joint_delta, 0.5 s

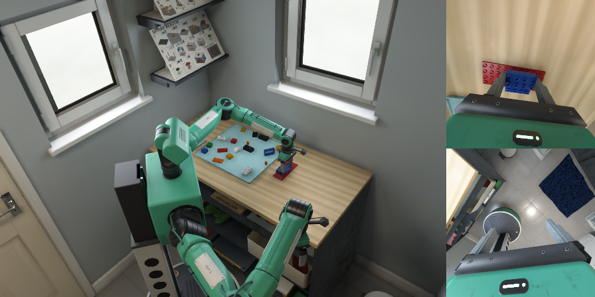R joints 133 71 -115 120 -70 98 -132, 447 -366 271, 0 0 -100, 0 -100 0, 110. L joints 97 44 -112 86 96 -74 -13, 655 300 48, -1 0 -100, -80 -60 0, 62. Torso joints 612. Base. Camera 123 -1094 1374, 11 78 -62, 98 -20 -8

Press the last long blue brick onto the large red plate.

L486499499496491511500487 B500500500
